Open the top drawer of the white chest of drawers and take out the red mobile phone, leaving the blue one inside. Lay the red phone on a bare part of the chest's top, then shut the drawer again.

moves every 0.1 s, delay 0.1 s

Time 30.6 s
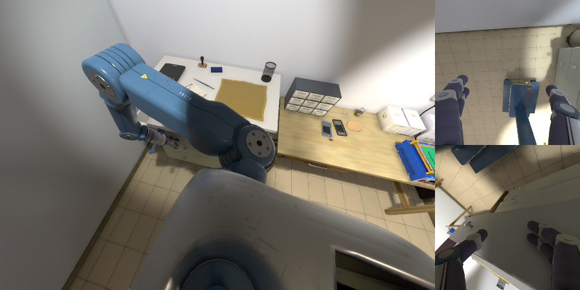C560 R457664347567573515438543565067t500457645i512541647m488541646e457548321 L347600232500600500536500593126t500575645i512426647m488426647e425521202

R517501547509494498500
R515501543507494498500
R513501537506495499500
R511500529m500502501
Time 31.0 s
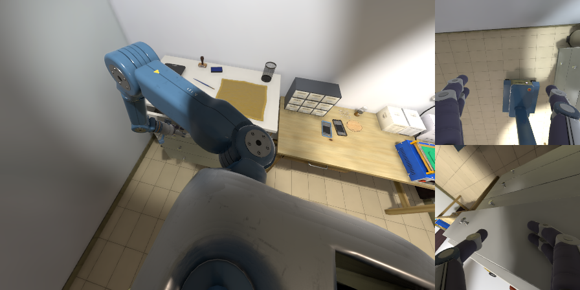C560 R463665365567569527434539564067t500457645i512541647m488543646e462551330 L347600232500600500536500593126t500575645i512426647m488426647e425521202

R508498522
R507498516m500499500
R506499513
R506499512
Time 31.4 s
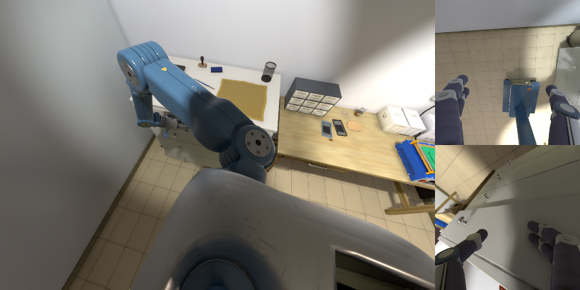C560 R465665374566569530432537564068t500457645i512541647m488543647e465553335 L347600232501600500536500593126t500575645i512426647m488426647e425521202

R506498511
R505498507
Rm500499500
hold
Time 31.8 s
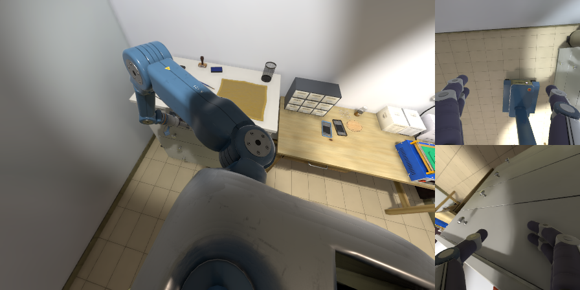C560 R466665378566569530432537564067t500457645i512541647m488542646e467554338 L347600232500600500536500593126t500575645i512426647m488426647e425521202

hold
hold
R500497489t500494500i500506500m500506500
R497496478t500493500i500508500m500508500
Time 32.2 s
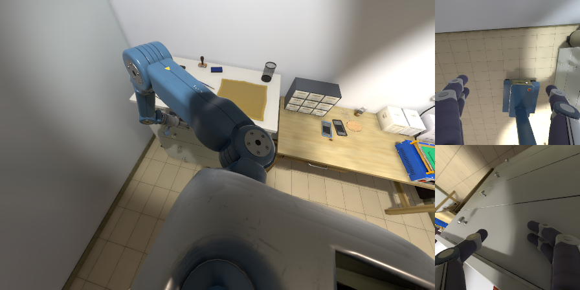C560 R466665378566568530433537564067t500457645i512541647m488542646e467554338 L347600232500600500536500593126t500575645i512426647m488426647e425521202

R493494466t500494500
R491493460
R492494463m500501500
R496496473
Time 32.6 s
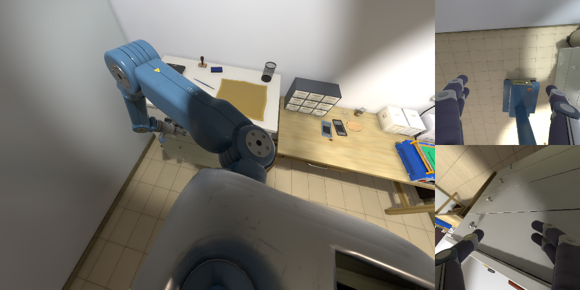C560 R462663364566568531432537564081t500451646i512549647m488549646e462550330 L347600232500600500536500593126t500575645i512426647m488426647e425521202

R499497486
R501498495
R502499499
hold
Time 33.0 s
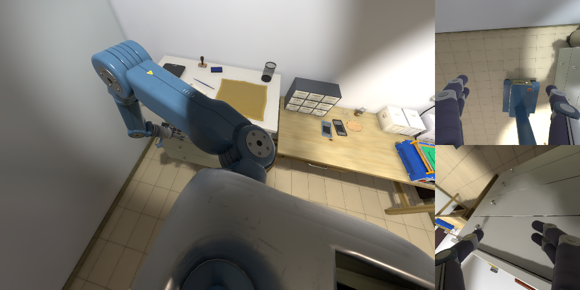C560 R461662358566568531432537564081t500450646i512549647m488549646e459549325 L347600232500600500536500593126t500575645i512426647m488426647e425521202

hold
hold
hold
hold
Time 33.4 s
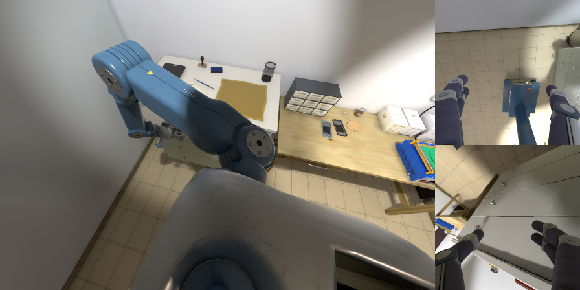C560 R461663358566568530433537564081t500450646i512549647m488549646e459549325 L347600232500600500536500593126t500575645i512426647m488426647e425521202

hold
hold
hold
hold
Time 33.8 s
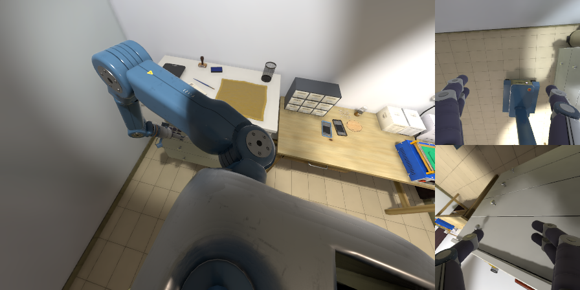C560 R461663358566568530433537564081t500450646i512549647m488549646e459549325 L347600232500600500536500593126t500575645i512426647m488426647e425521202

done
